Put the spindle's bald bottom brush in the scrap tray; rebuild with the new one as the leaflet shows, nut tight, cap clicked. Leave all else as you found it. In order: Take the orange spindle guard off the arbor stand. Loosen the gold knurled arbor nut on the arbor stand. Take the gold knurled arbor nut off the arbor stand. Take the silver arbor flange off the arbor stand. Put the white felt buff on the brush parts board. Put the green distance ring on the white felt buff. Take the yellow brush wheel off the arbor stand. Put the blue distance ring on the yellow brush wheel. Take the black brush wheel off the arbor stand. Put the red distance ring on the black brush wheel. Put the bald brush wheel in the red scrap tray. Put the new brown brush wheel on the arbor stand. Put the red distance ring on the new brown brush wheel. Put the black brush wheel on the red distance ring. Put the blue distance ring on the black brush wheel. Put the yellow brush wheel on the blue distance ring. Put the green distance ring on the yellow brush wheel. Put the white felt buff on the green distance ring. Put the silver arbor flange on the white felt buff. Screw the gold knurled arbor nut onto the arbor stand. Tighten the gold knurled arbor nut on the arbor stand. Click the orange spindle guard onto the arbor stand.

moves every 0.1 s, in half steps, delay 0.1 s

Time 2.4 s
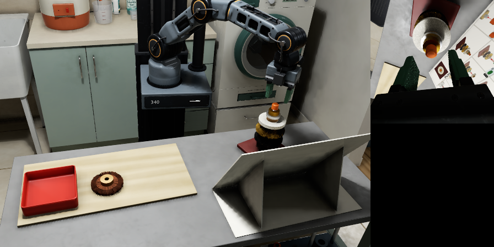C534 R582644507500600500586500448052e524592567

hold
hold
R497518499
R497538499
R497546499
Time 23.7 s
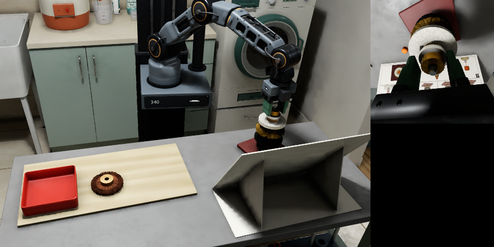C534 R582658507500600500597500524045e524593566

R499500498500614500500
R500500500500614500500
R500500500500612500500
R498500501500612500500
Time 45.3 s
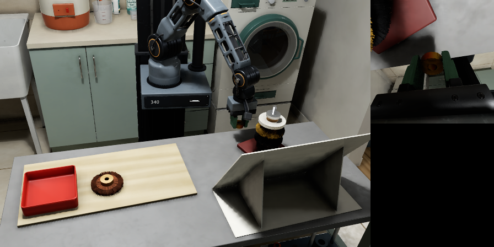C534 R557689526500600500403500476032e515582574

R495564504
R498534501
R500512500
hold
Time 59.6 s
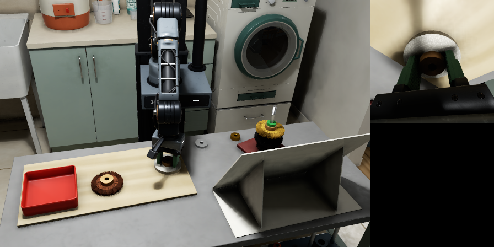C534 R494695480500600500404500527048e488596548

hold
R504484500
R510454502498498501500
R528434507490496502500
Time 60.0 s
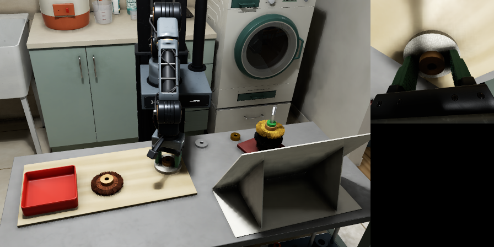C534 R495693480500600499404500526056e489594550

R558432515480492505500
R583438521473490508500
R593442523469488508500
R593444523468488506500
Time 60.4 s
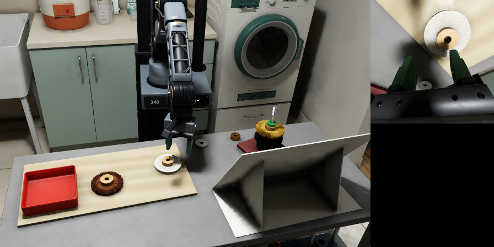C534 R505681483497599486402500522056e493585559

R595446524467488505500
R597446523467486505500
R597446523469486504500
R595446524468488502500
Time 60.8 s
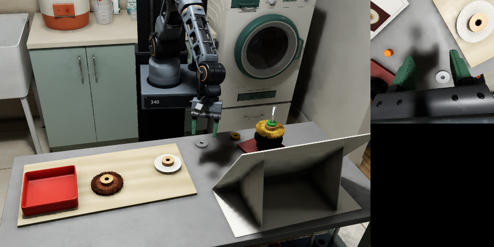C534 R526669488495592462401500512056e500578572

R595446524468488502500
R596444525468488502500
R598444525467488500500
R597448523464488499500
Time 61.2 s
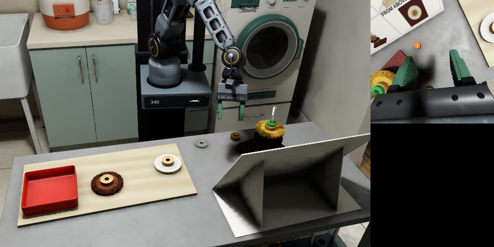C534 R546657494498581441400500503056e504574581

R595452524464486499500
R593460523464486499500
R588472523466488498500
R583486521465488497500
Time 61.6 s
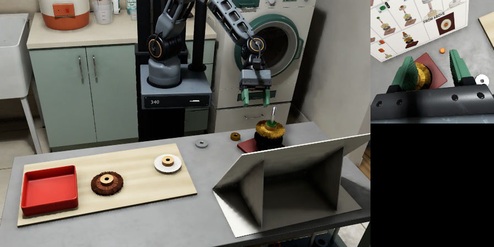C534 R566647499505563422400500494056e509574586

R575494518467486496500
R553500515474488497500
R526500508
hold
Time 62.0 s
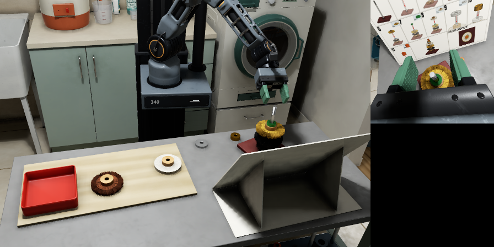C534 R582645503513544411401500485056e516577587

hold
hold
hold
hold
R496500497
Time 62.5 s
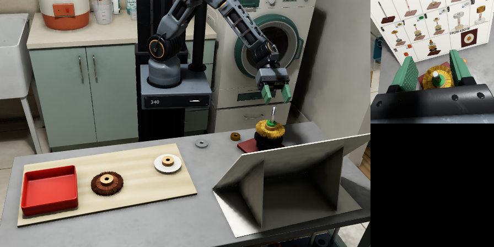C534 R582645504514542411401500484056e517577587

hold
hold
hold
R501528502
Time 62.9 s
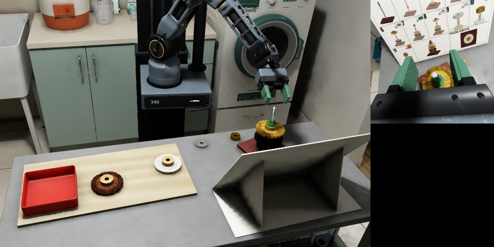C534 R582645503514542411401500484056e517577587

R500556500
R502576499
R500576500
R500568500
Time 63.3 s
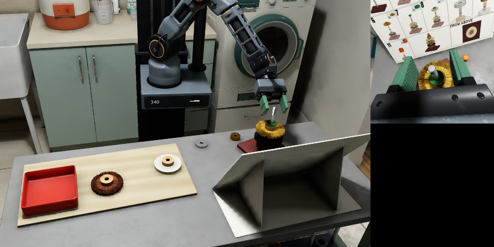C534 R582657503514543411401500484056e521581584

R500552500
R500530500
hold
hold
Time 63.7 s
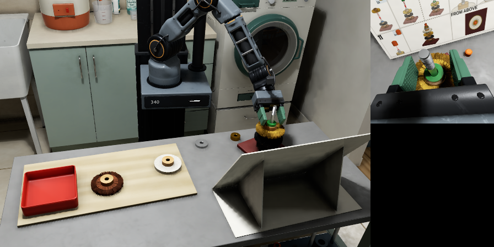C534 R582666503514542411401500484056e526585581

hold
R500500500
hold
R501500502
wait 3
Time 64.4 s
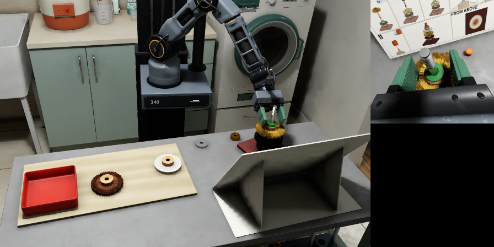C534 R583666504514542411401500484056e526585581

R500500500500500500460
R500500500500500500460
R500500500500500500460
hold
R500500500500500500460
R500500500500500500460
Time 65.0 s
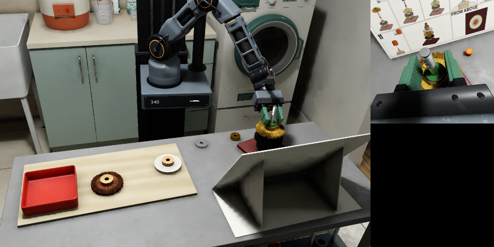C534 R583666504514542411401500484035e526585581

hold
hold
R500488500
R500468500
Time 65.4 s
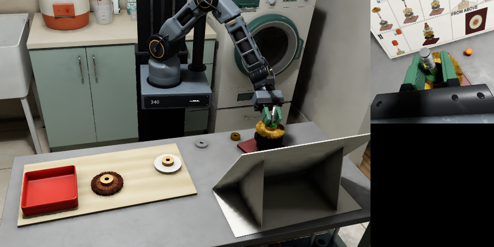C534 R583666504514542411401500484028e526585581

R500444500
R500426500
R500420500
R500426500
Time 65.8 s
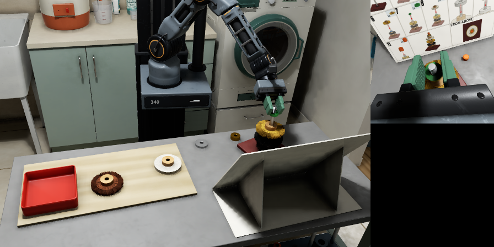C534 R582653504514542411401500484028e521581584

R476442491500508500500
R431464480500522500500
R397486469500532500500
R387502467500532500500
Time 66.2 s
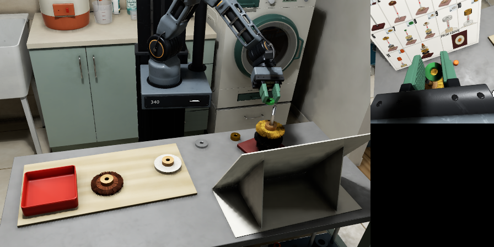C534 R573643501505543410400500494028e514576587

R390518468500530500500
R393534471498526501500
R396544472498522501500
R399548473500520500500
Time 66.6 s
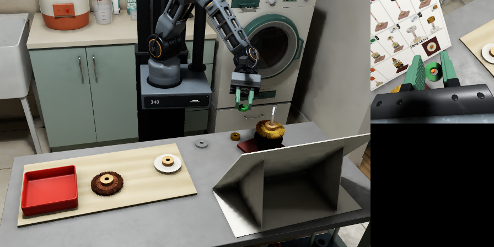C534 R550648494487542410401500514028e509575585

R400548472500520500500
R400550472500520500500
R401552474500520500500
R401550474500518500500
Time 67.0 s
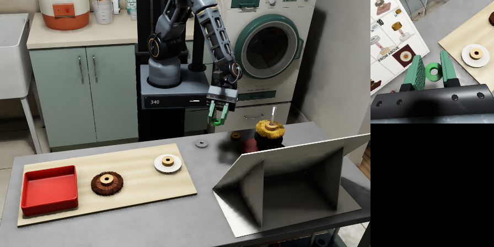C534 R529658488474542413404500528028e507576579

R401550474500518500500
R401550474500520500500
R401552474501520502500
R404552475500518500500
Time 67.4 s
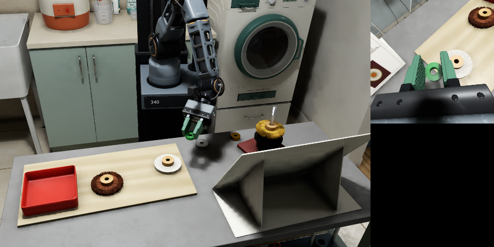C534 R508669482463542417409500541028e504580570

R419562479500516500500
R446578488500510500500
R473574495500506500500
R492546497
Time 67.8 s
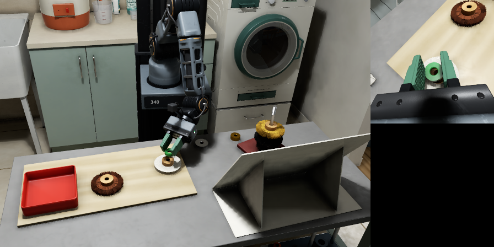C534 R493684478455542422413500550028e502588558

R498520501
R501508502
R500502500
hold
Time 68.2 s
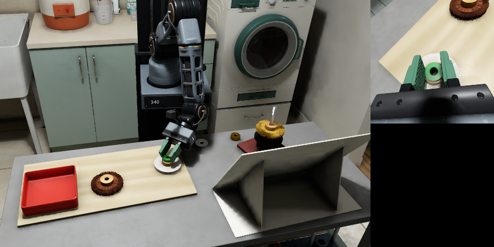C534 R493688477454542422414500551028e502593554

hold
R500502500500500500531
hold
hold
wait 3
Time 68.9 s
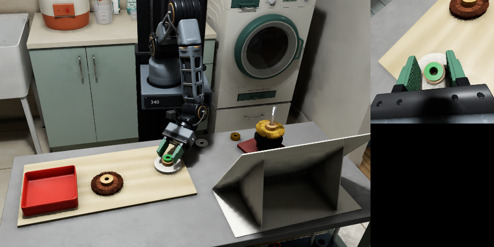C534 R493688477454542422414500551050e503593554

hold
hold
R503484501
R509456505500498500500
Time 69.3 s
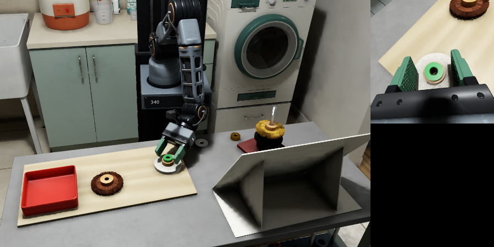C534 R493688477454542422414500551059e503593554

R532440516500492500500
R564446532500484500500
R589460542500480500500
R596468548500478500500
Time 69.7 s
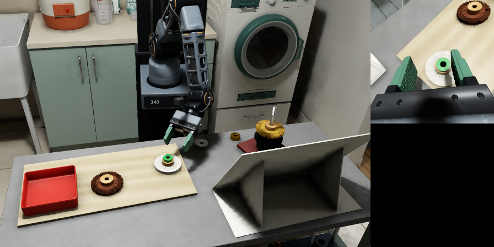C534 R502677482461542418410500544059e503585562

R598470549500476500500
R599472550500476500500
R599474550500476500500
R601474550500476500500
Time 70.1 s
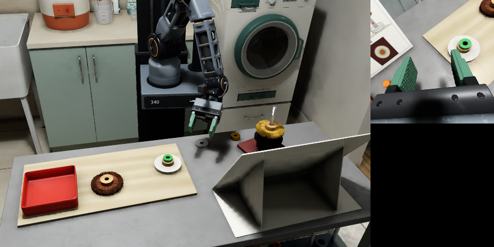C534 R525670495477542412403500526059e509579575

R601472550500476500500
R601472550500476500500
R601474550500476500500
R603474549502476499500
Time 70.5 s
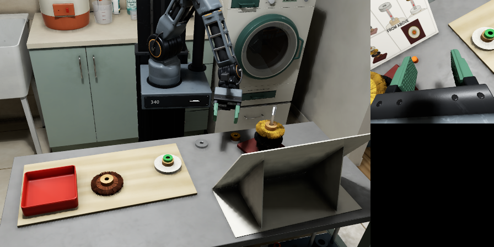C534 R544665504490542410401500511059e511577582

R605478543502478499500
R607484538500478500500
R609494526500478500500
R609502510500478500500
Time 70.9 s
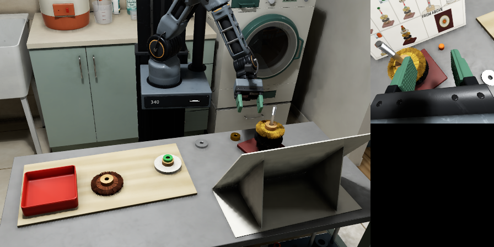C534 R566660514505542409400500494059e515576588

R587512483500484500500
R552524451500492500500
R522534439
R508540452
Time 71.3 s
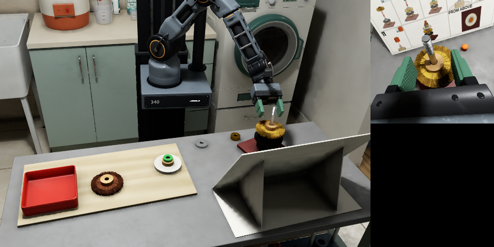C534 R582664508513542410401499485059e524582585

R502534472499498498500
R498518487
hold
R498500501
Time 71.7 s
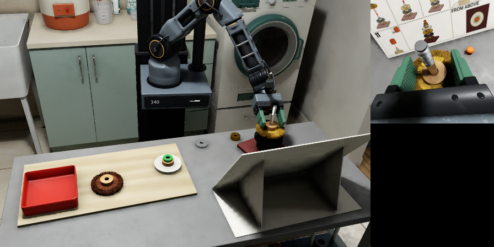C534 R583669503514542410401500485059e528587580

hold
R500500500500500500460
R499500498500500500460
R500500500500500500460
hold
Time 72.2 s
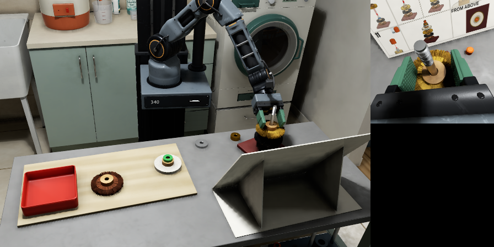C534 R582669503514542410401500485055e527587580

R500500500500500500460
R499500498500500500460
R499500498500500500490
R500500500500500500490
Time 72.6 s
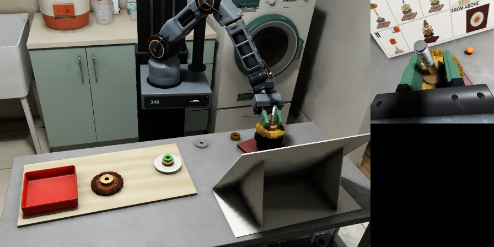C534 R582669503514542410401500484036e527587580

R500490500500500500490
R500472500
R500450500
R500434500
R500424500
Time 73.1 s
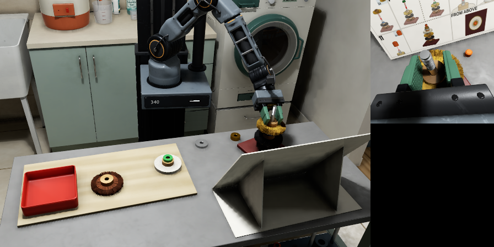C534 R583664503514542410401500484036e525584581

R500420500
R499424498
R499428498
R478444495500502500500
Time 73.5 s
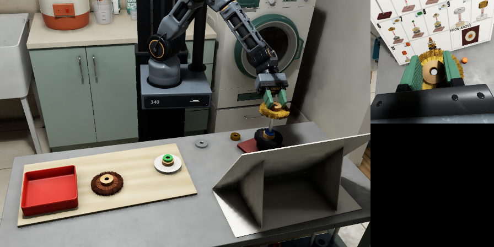C534 R582648503514542410401500484036e518578586

R438464485500506500500
R406484478500510500500
R393498475500512500500
R404522479500512500500
